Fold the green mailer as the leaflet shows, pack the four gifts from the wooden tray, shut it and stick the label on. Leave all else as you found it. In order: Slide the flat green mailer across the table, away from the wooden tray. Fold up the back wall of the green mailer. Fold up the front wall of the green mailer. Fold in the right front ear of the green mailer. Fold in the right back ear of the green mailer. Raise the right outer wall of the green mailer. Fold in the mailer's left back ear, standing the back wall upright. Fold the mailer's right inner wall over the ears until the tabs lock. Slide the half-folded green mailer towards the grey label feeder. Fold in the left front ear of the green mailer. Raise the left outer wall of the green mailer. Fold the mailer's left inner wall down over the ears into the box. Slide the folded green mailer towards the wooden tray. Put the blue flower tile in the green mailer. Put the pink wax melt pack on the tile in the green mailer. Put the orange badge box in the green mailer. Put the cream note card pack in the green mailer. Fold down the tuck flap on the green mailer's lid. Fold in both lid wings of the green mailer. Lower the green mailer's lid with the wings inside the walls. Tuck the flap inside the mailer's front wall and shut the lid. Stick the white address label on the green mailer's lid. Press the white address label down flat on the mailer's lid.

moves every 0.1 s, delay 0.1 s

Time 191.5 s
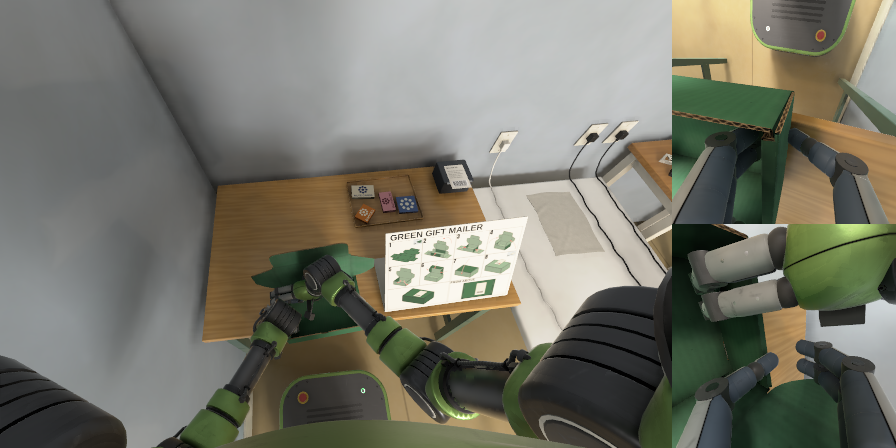C559 R457729321421560490441420487019t500485643i512521646m488521647e545655263 L461748305521596517404523484005t500511643i512489645m488488645e437654226

R503492498t500444497i500523500m500523500
R507486498t500437493i500527500m500527500 Lt500493498m500507498
R518481497500502499500t500442491 Li500512495m500508497
R532478496499506497500
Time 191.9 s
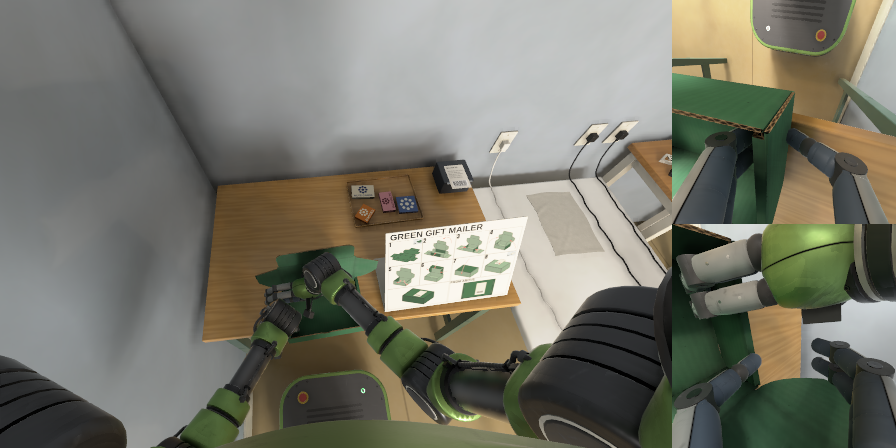C559 R456725321420560490442420487063t500462645i512542647m488542647e546655262 L461748305521596517404524484005t500510642i512489646m488488646e437654226

R538473498500511496500t500505502
R543481497499516493500t500524508i500502500
R544490497499520492500t500526508 L498500503
R544495497498521491500 L494500510500501500500
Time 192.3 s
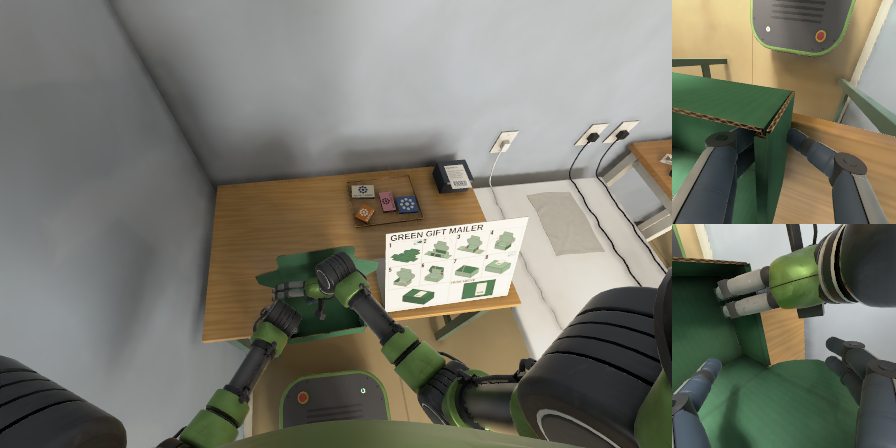C559 R466719320422563496438422492113t500424640i512553647m488553647e553656253 L461748304521596517404523484005t500510642i512489646m488488646e437654225

R543497498498522491500 L489500518499501501500
R543497498498522491500 L487499522498501502500
R541497499498522491500t500501500 L487499525498501502500
R538497500498522492500 L488499525498501502500
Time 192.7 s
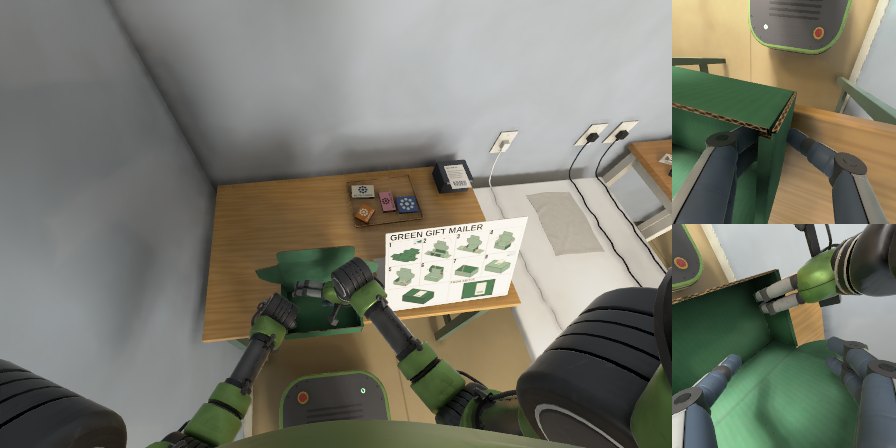C559 R483717320432572515430430513093t500444646i512554647m488554647e559655245 L458748309520597516404522485005t500510643i512490646m488487646e439655229

R533497502498522493500 L489499527499501502500
R526498503497522494500 L490499528499501502500
R520498506496522494500 L492499529498501502500
R515499508495523495500 L493500530498501502500
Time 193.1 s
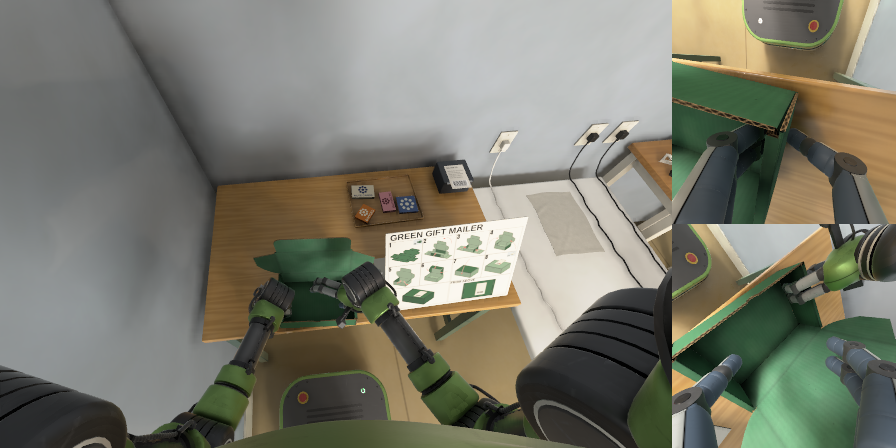C559 R495716321444578529430437533093t500444646i512554647m488554647e562654239 L454748318518597513403520486005t500510643i512490646m488487646e442656236

R511499509495523496500 L493500530498502502500
R507500510495523497500 L493500531498502502500
R505500511495522497500 L493499531498501502500
R504500511494522497500 L493499530498501502500
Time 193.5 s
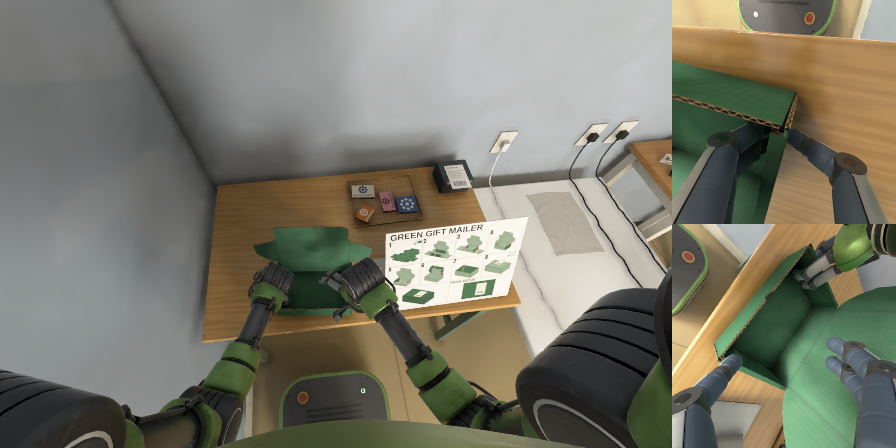C559 R500716324457582538438443554093t500444646i512554647m488554647e561655241 L451748328516598511402518488005t500510643i512490646m488487646e444656247

R503499512494523498500 L494500524
R503499512495523498500 L496500515
R502499512495523498500
R502499512495522498500
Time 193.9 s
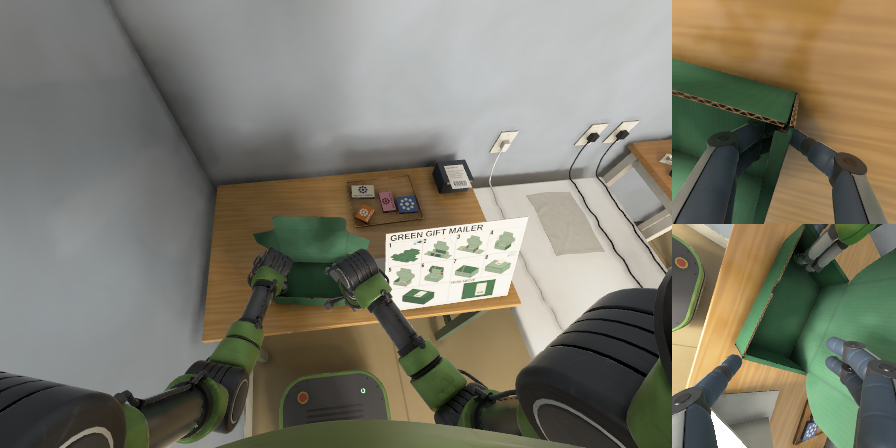C559 R501716328470586542454449572093t500444646i512554647m488554647e557655246 L449748337515599509402516489005t500511643i512491645m488487646e446654256

R502499512494522498500
R503499512494523497500
R503499512494523497500
R503499512495523498500
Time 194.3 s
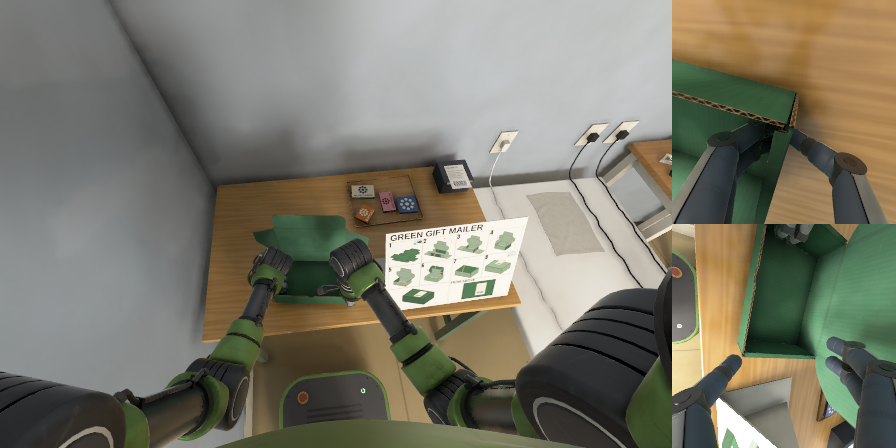C559 R502716332482589543471454584093t500444646i512554647m488554647e554656252 L449748337515599509402516489005t500511643i512491646m488487646e446654257

R503499512495523498500
R502499513495523498500
R502499510496518498500
R501499506497511499500
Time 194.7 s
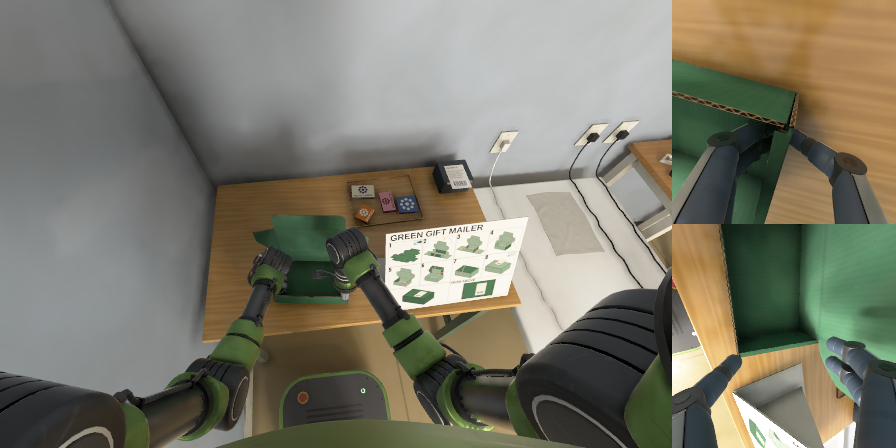C559 R504716337498592539497461592093t500444646i512554647m488554647e550656258 L449748337515599509402516489005t500511643i512491646m488487646e446654256

hold
hold
hold
hold
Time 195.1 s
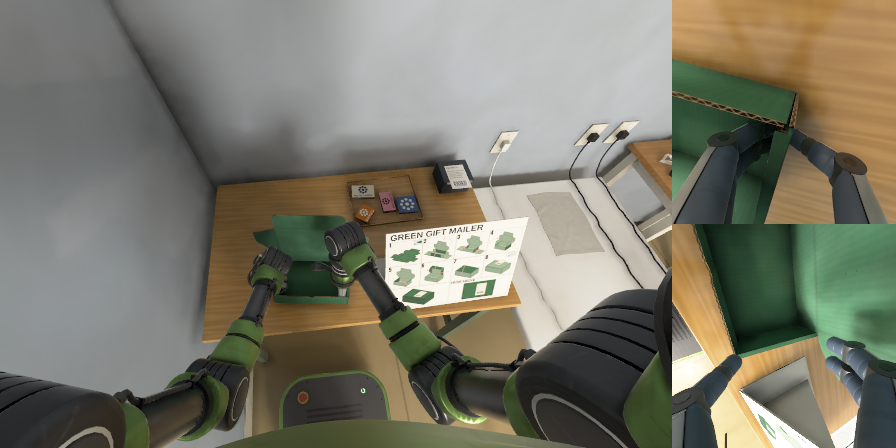C559 R504716339502593537505463593093t500444646i512554647m488554647e548655260 L449748337515599509402516489005t500511643i512491646m488487646e446654256

hold
L500500498
L499500497
hold
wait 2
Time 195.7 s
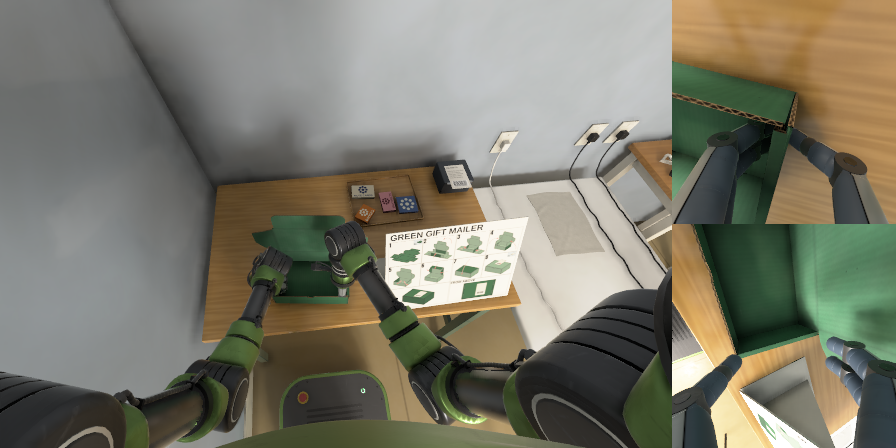C559 R504716339502593537505463593093t500444646i512554647m488554647e548655260 L449748337515599509402516489005t500511643i512491646m488487646e446654256

hold
B505501500
B514504500
B526507500
L499501503 B537510501
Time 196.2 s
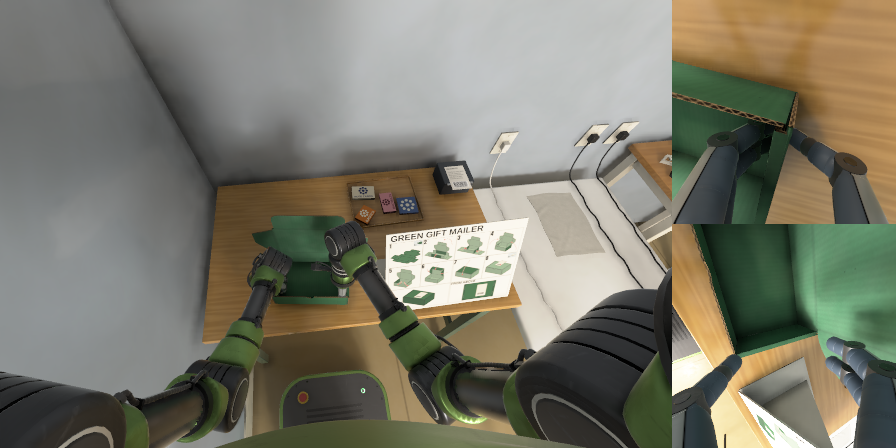C559 R504716340502593537505463593093t500444646i512554647m488554647e547655262 L448748337515599509402516489005t500511643i512491645m488487646e445655258

L498502504499500500500t500492497i500509496 B546512501
B550513501
B551514500
B549513501
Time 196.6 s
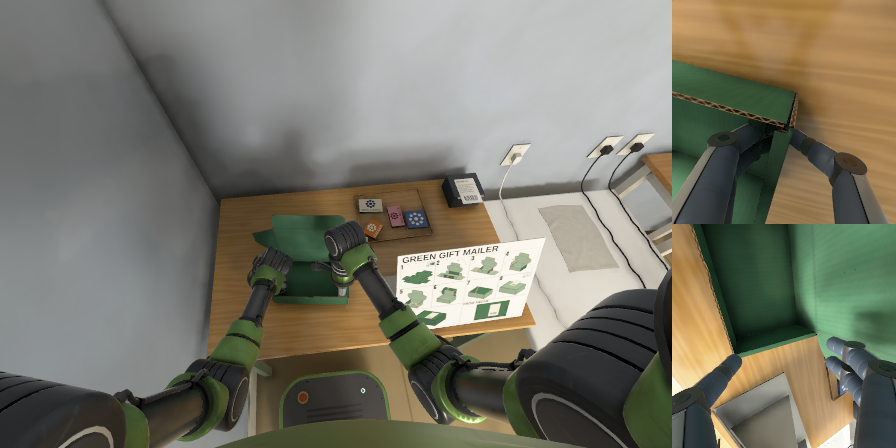C559 R504716339502593537505463593093t500444646i512554647m488554647e548655261 L449748337514599509402515489005t500511643i512491646m488487646e446654256

L501499496 B544512501
B536510501
B526507500
B515504500
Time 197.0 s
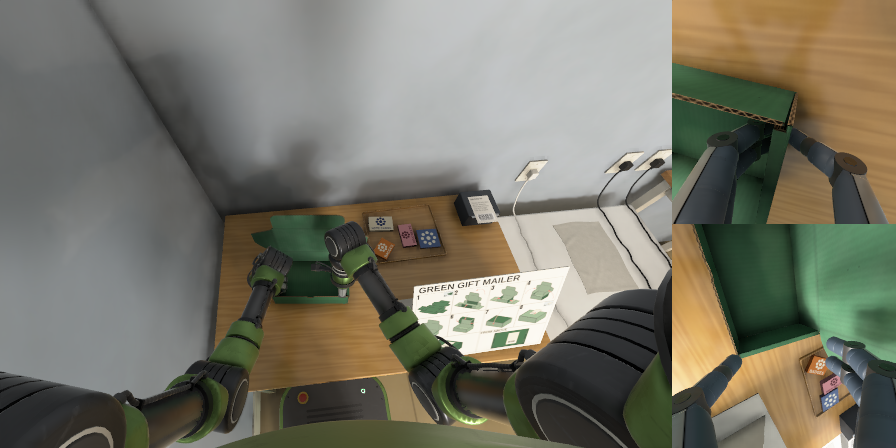C559 R504716338502593537505463593093t500444646i512554647m488554647e549655259 L449748335515599508402515489005t500511643i512490646m488488645e446654254

hold
hold
hold
hold
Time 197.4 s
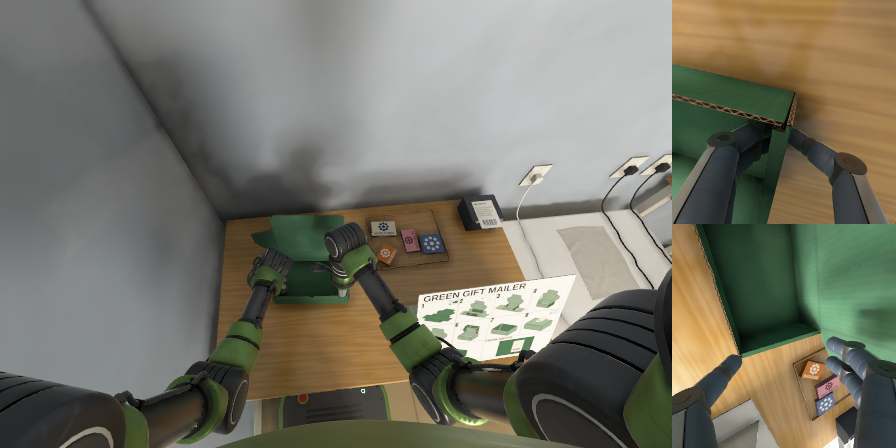C559 R504716338502593537505463593093t500444646i512554647m488554647e549655259 L449748335515599508402515489005t500511643i512490646m488488645e446655254

hold
hold
hold
hold
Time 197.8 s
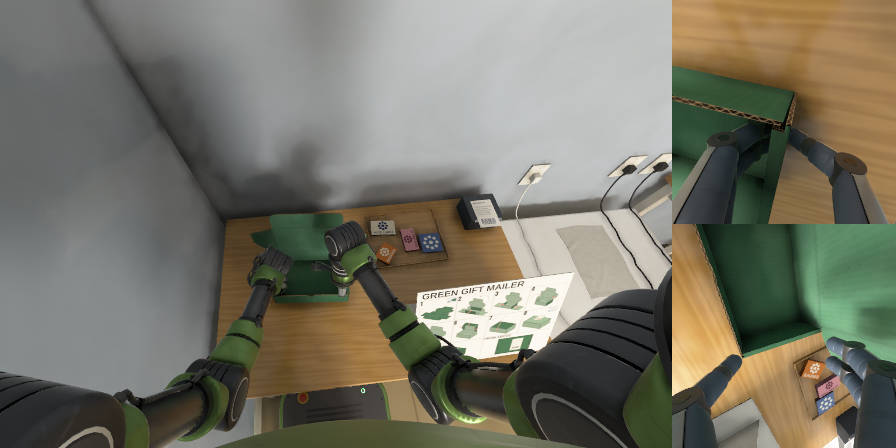C559 R504716339502593537505463593093t500444646i512554647m488554647e548655261 L449748337514599508402515488005t500511643i512490646m488488645e446654256

hold
R505500499498508501500t500497500i500504500m500504500 L500499497500494500500
R509500500496515502500 L500499497500489500500
R513501502495521502500t500497500m500504500 L500499498500489500500
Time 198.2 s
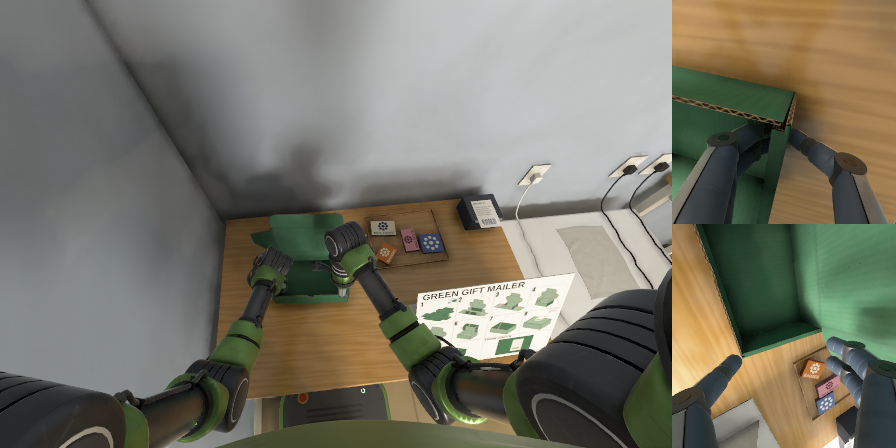C559 R504716339503593536507464593094t500444646i512555647m488554647e548655260 L449748336514599509402515487005t500511643i512490646m488488645e446654256

R514501502495523502500
R515502501495523502500
R515501501494523502500
R515501500494523502500
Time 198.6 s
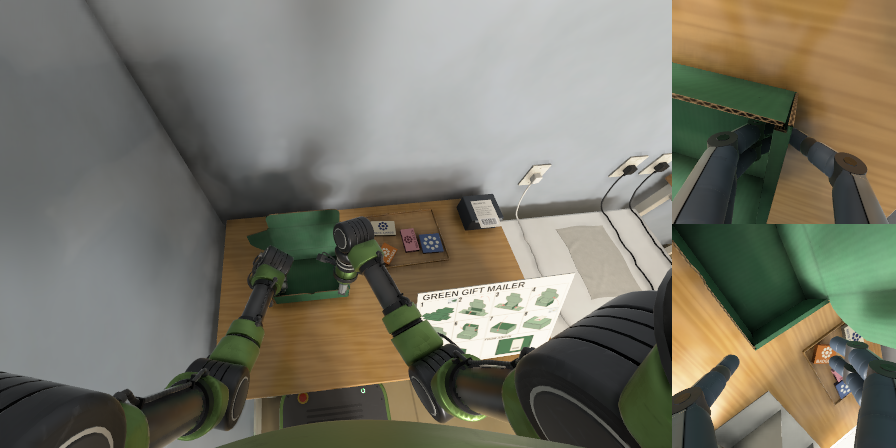C559 R509717339509595529531470590099t500441646i512558647m488558647e548655261 L449748336513599510404515478005t500511643i512491646m488488646e446654256

R514501501494523502500
R515501502495523503500
R515501502495523503500
R516501503496523503500
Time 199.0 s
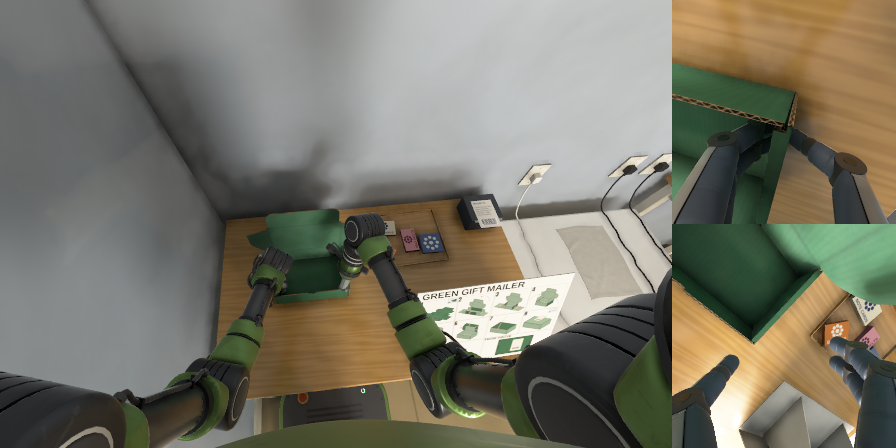C559 R514717340513597519555477580100t500441646i512558647m488558647e549655263 L449748336513599510404515478005t500511643i512490646m488488646e446654256

R517502503496523503500
R518502504496524503500 Lt500491496i500510495m500509497
R519502504497524504500
R519502506498523504500
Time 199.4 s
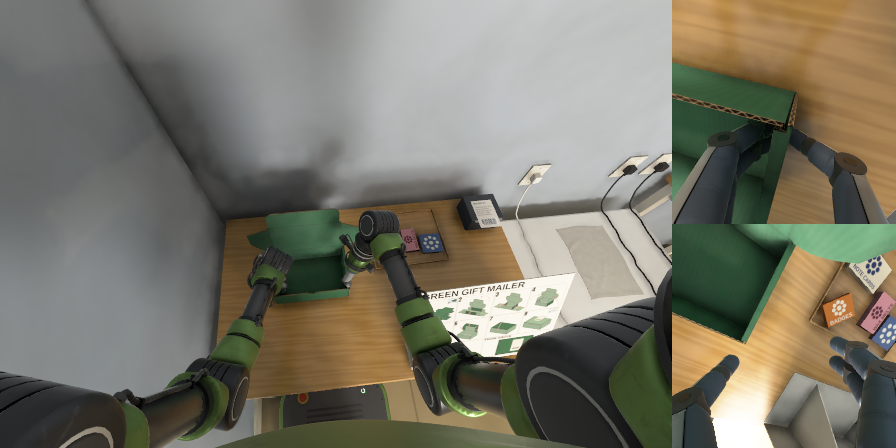C559 R520718341513599511575483563100t500441646i512558647m488558647e550655263 L449748336513599510404515478005t500511643i512491646m488488646e446654256

R520502507498523504500
R520502507498523504500
R521502508498524504500
R521502507499524505500
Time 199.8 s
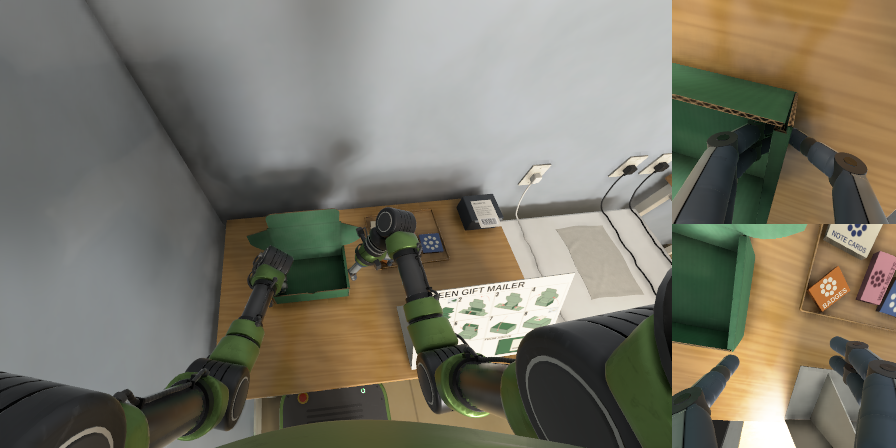C559 R526719343511599504591489541100t500441646i512558647m488558647e551655263 L449748336513599510404515478005t500511643i512491646m488488646e446654256

R521502508499523505500
R521502508499523504500
R521503509499523504500
R522503509499524503500
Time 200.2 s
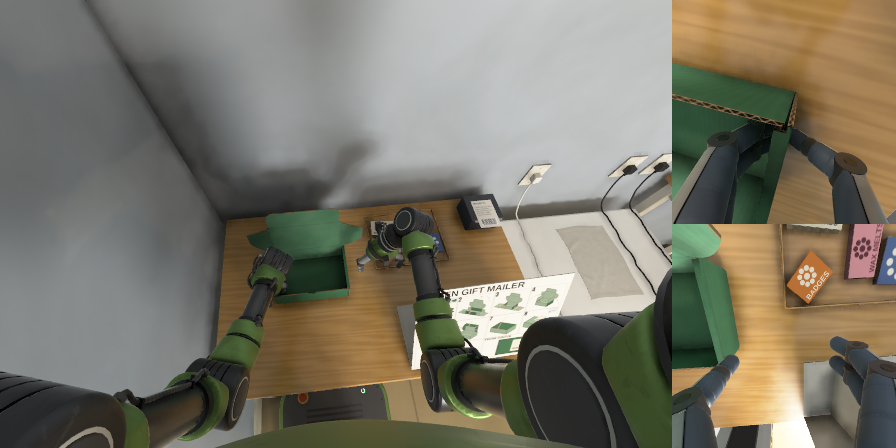C559 R533720346505600500599495515100t500441646i512558647m488558647e552655263 L449748336513599510404515478005t500511643i512491646m488488646e446654256

R522503510499524503500
R523502512500524503500
R523502514500523502500
R524503515500523501500
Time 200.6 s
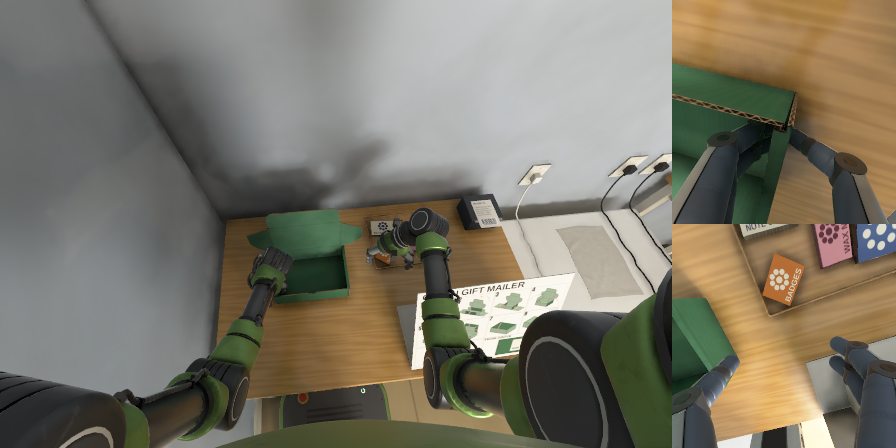C559 R540721350501600498599499486100t500441646i512558647m488558647e553655263 L449748336513599510404515478005t500511643i512491646m488488646e446654256

R524503517500524501500
R524503518500524500500
R525504518500524500500
R525504519501524500500
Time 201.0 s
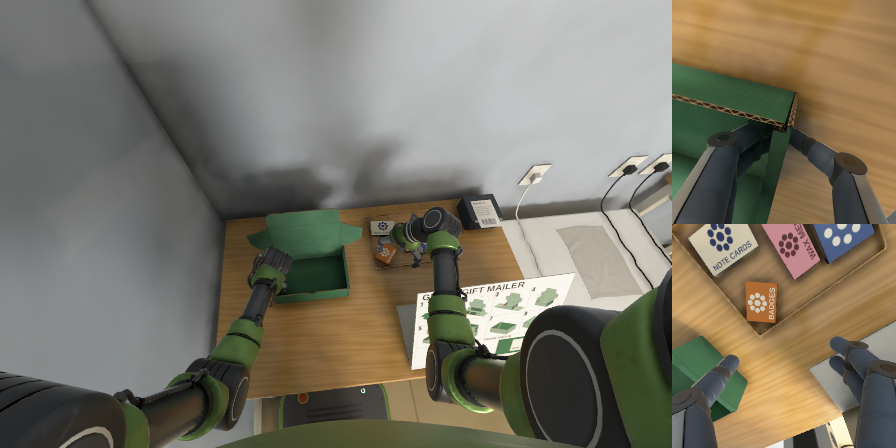C559 R548722356499600497591500460100t500441646i512558647m488558647e554655265 L449748336513599510404515478005t500511643i512491646m488488646e446654256

R526503519501524500500
R525503519501524499500
R525503519500524499500
R525503520500524499500
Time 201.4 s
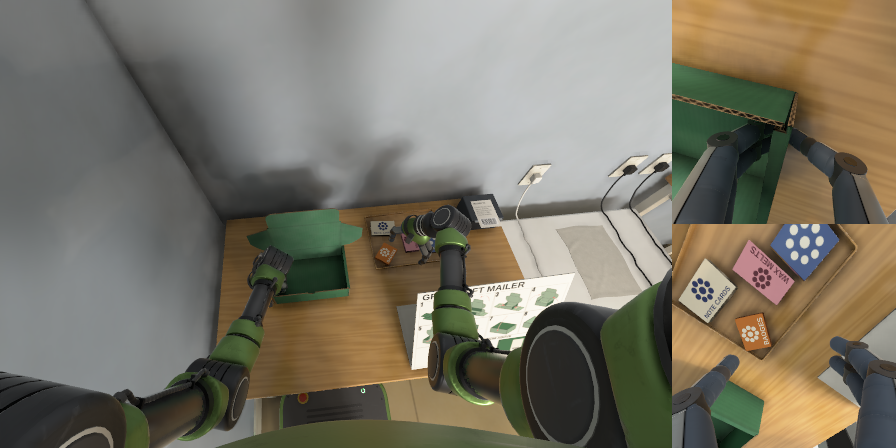C559 R556724362498600498579500439100t500441646i512558647m488558647e556654268 L449748336513599510404515478005t500511643i512491646m488488646e446654256

R525503520501524500500
R525503519501523500500
R525504519501523500500
R525504519500524499500
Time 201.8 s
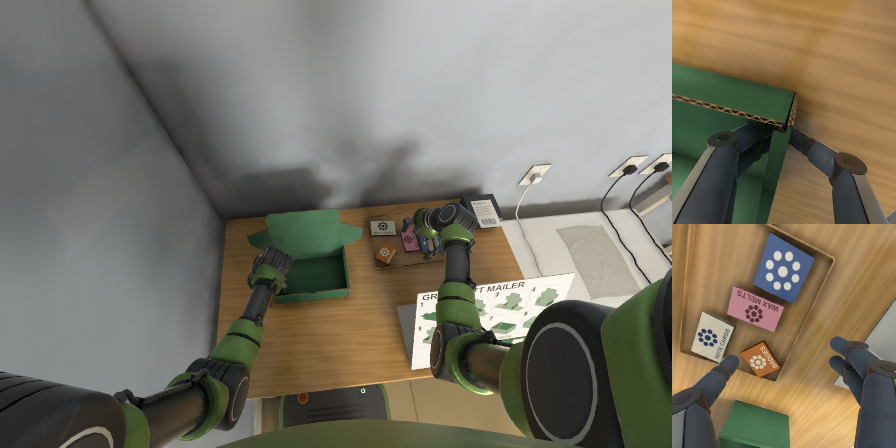C559 R564725369497600498559500419100t500441646i512558647m488558647e558653273 L449748336513599510404515478005t500511643i512491646m488488646e446654256

R525505519500524499500
R526509519500524499500
R528516518501523500500
R529527515501522500500
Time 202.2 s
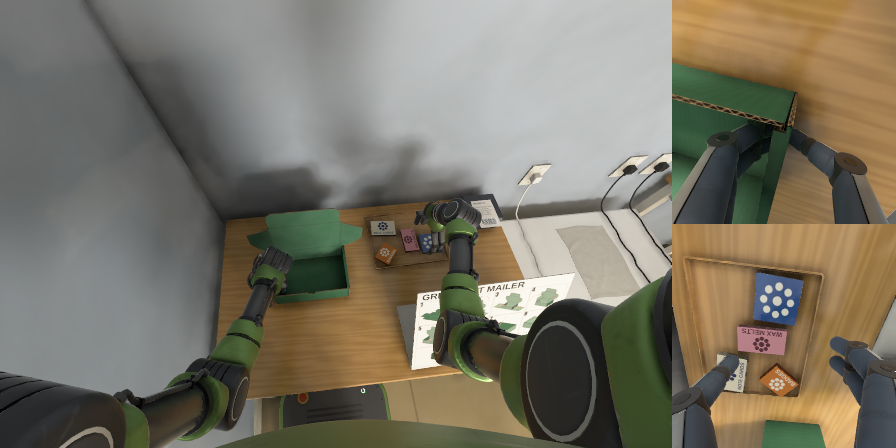C559 R574727376497600499531500405100t500441646i512558647m488558647e560652279 L449748336513599510404515478005t500511643i512491646m488488646e446654256

R527534511501519500500
R519527506500513499500
hold
hold
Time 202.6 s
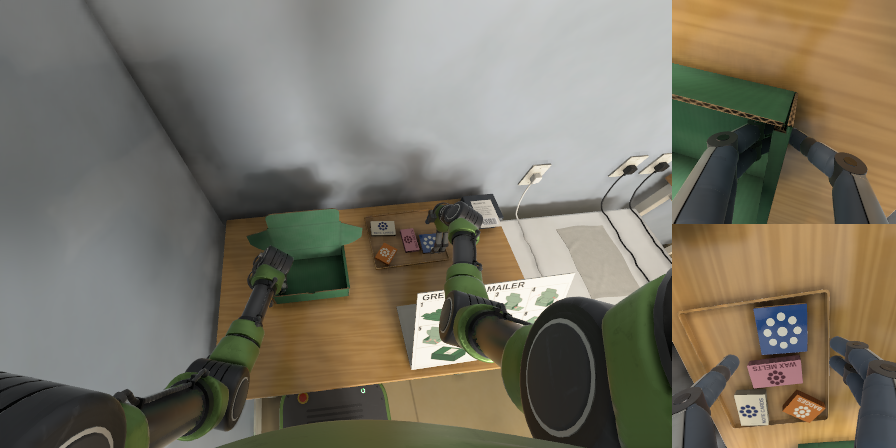C559 R583737381497600500508500400100t500441646i512558647m488558647e563649287 L449748336513599510404515478005t500511643i512490646m488488646e445654256

hold
R499499499
hold
hold
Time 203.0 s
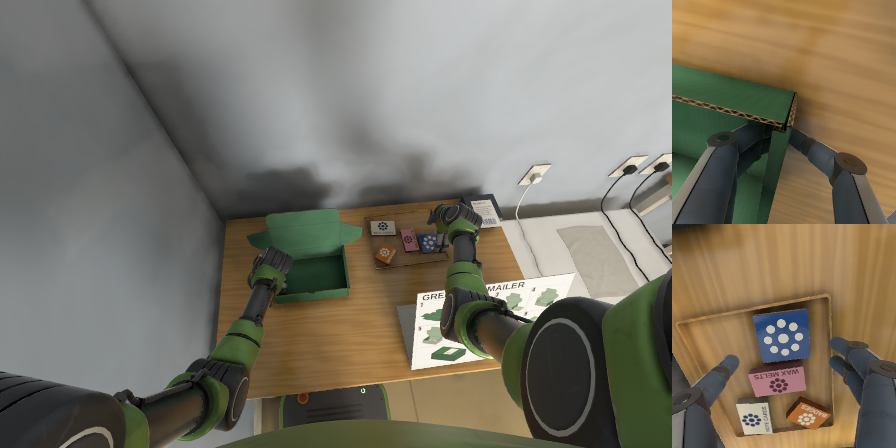C559 R584738381498600500506500400100t500441646i512558647m488558647e563648287 L449748336513599510404515478005t500511643i512490646m488488646e446654256

R498509498500498500500t500504500i500496500m500496500 Lt500495498i500505498m500504498
R496519496500497500500 Lt500499500i500501500m500501500
R496525496500497500500t500504500i500496500m500496500 Lt500502500i500498500m500498500
R497524497t500504500i500496500m500496500 Lt500503500i500497500m500497500
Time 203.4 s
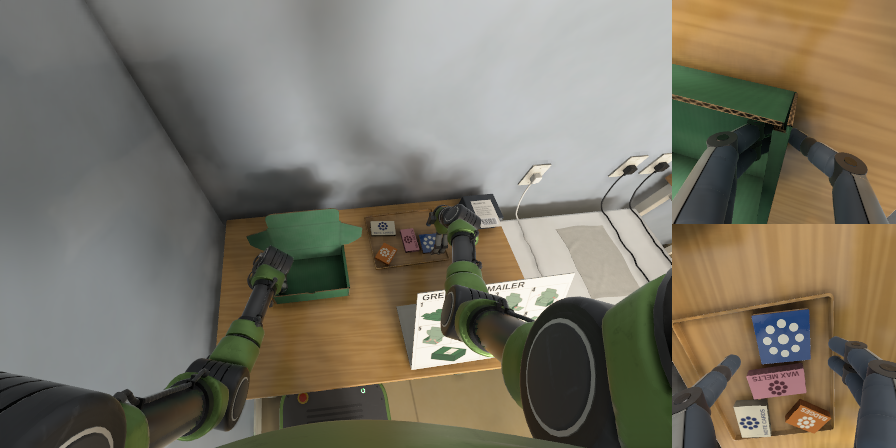C559 R583741381498600500508500400095t500444646i512555647m488555647e564648289 L449748336513599510404515478006t500511643i512490646m488487646e445654256

R499520499t500504500i500496500m500496500 Lt500504500i500496500m500496500
R499516499t500504500i500495500m500496500 Lt500509501i500490500m500492500
R500509499t500504500i500495500m500496500 Lt500511501i500488500m500490500
Rt500505500i500495500m500495500 Lt500510501
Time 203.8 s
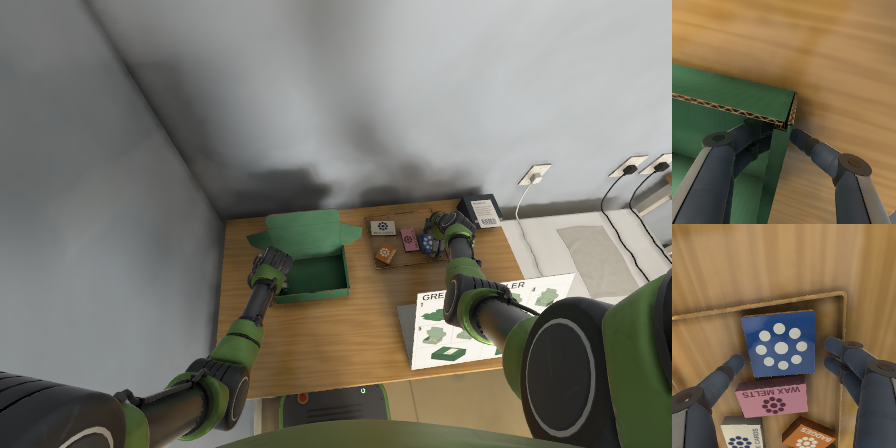C559 R583749381498600499510500400086t500448646i512551647m488551647e565645294 L449748336513599510404515478015t500516644i512485646m488483646e445654256

R500500499i500495500 Lt500506501i500494500
Rt500505500i500495500m500495500 Lt500503501m500498501
R499499499t500505500i500495500m500495500 Lt500502501i500498501
Rt500500499i500495500m500495500
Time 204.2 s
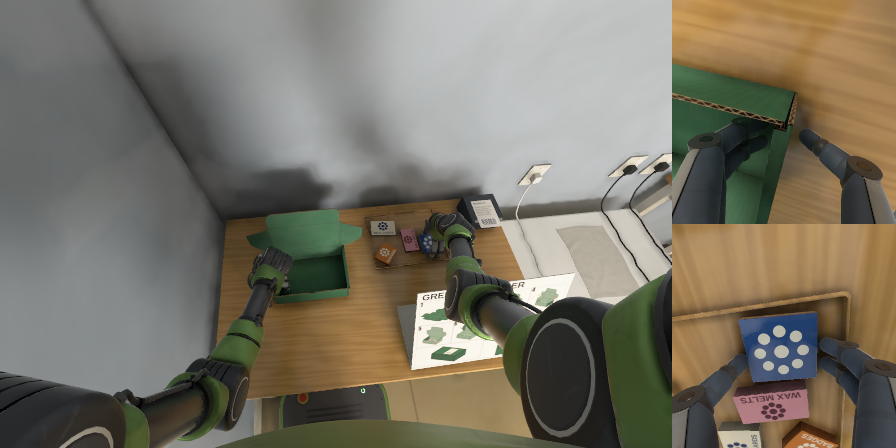C559 R583750381498600499510500400077t500453646i512546647m488546647e566644295 L449748336513599510404515478034t500526645i512475646m488475646e445654256

Rt500498500i500495500m500495500
Rt500502500i500499500m500499500
Rt500509500i500497500m500497500
Rt500514499i500494500m500495500
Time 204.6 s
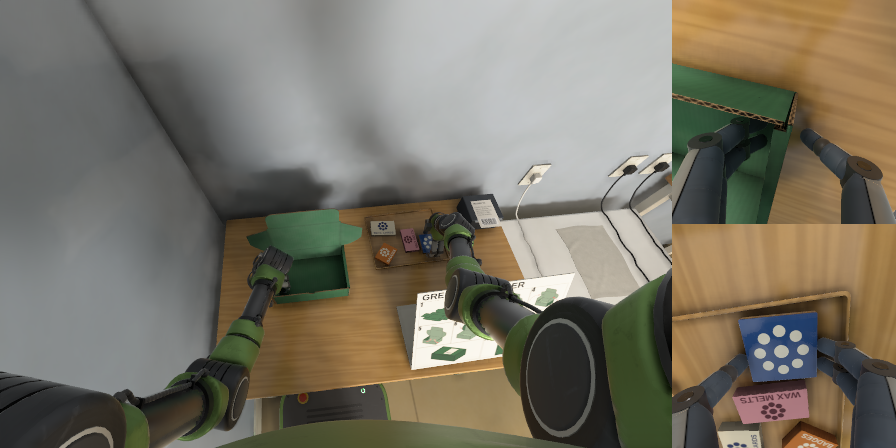C559 R583750380498600499510500400074t500452645i512543647m488543647e566644295 L449748336513599510404515478036t500527646i512474647m488475647e445654256

Rt500513499i500492500m500493500
Rt500512499i500490499m500490499
hold
hold
Rt500512499
hold
R499498499 L499499499
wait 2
R499498499
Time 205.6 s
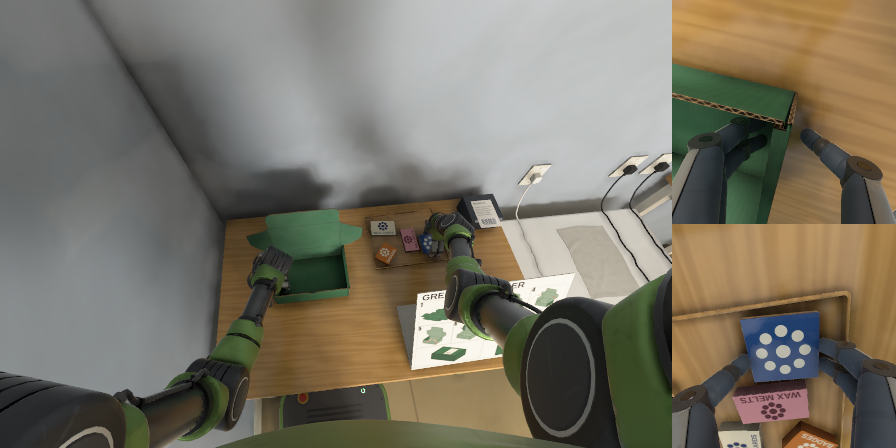C559 R583750380498600499510500400070t500456645i512543646m488543647e566644295 L449747336513599510404515478036t500527646i512474647m488475647e445654256

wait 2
R498483499500498500500 L500483499
R495467498500496500500 L500467499
R491452496501491500500 L499455499501499499500
R485445492500487500500 L498452498501497497500
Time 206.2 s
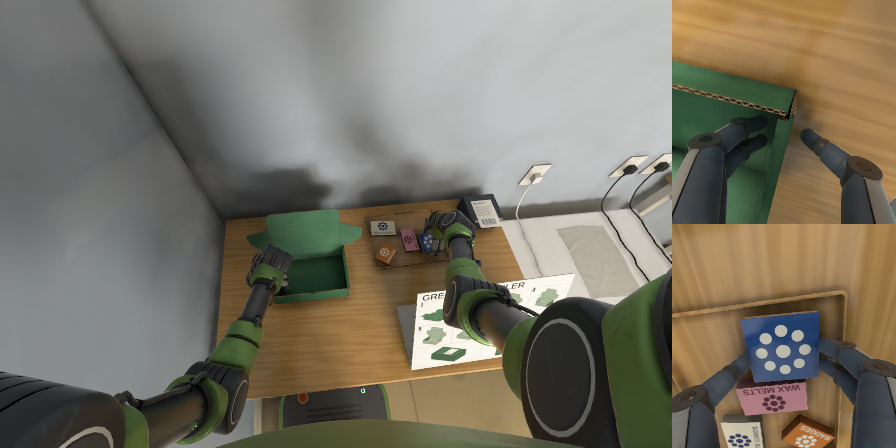C559 R582748380497600499511500401070t500456645i512543646m488543647e564646291 L449745335513599510404515478036t500527646i512474647m488475647e445655254

R476448486500483500500 L496454498501493493500
R466456481500480500500 L495457499501489489500
R455472474500478500500 L494463499502486486500
R449484469500478500500 L493467500502484485500
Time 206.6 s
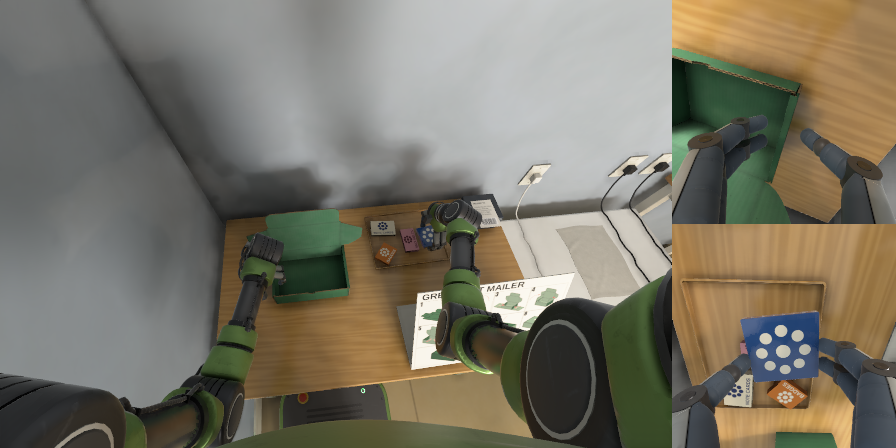C559 R575729377498600499529500404070t500456645i512543646m488543647e560651280 L448728336519597512407522472036t500527646i512474647m488475647e444655249

R445493464500478500500 L493469500503483485500
R444496463500478501500 L494471499502484486500
R443497462500479501500 L496479499502489490500
R444497463500479501500
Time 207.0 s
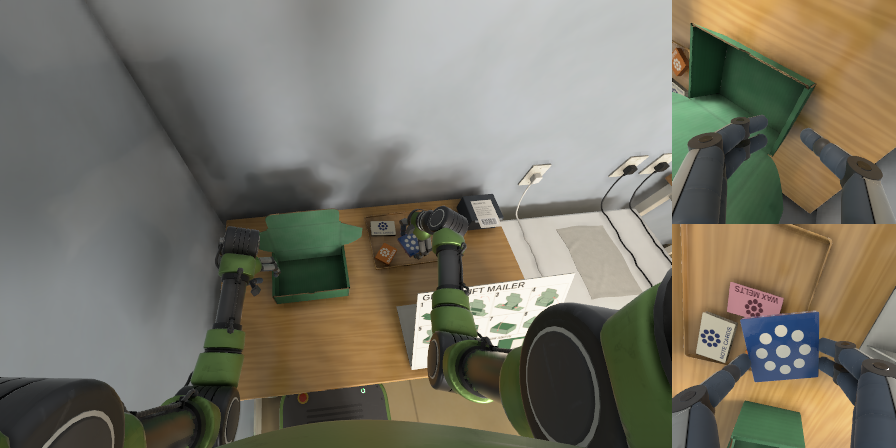C559 R558725366498600499552500415070t500456645i512543646m488543647e555654267 L446717336532592520419538456036t500527646i512474647m488475647e443656246

R444498463500479500500 L499496500500498498500
R444498464500478500500 L500499499
R443498466499478500500
R443498470499477501500
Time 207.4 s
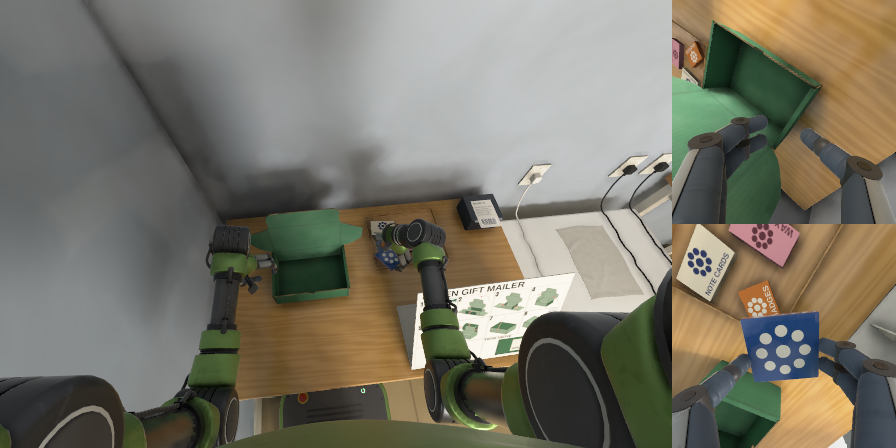C559 R541725356499600499570500428070t500456645i512543646m488543647e553656257 L446714336535591523423542452036t500527646i512474647m488475647e443656246

R445499476499477501500
R446499484500477501500
R448500490500477501500
R448500494500477501500
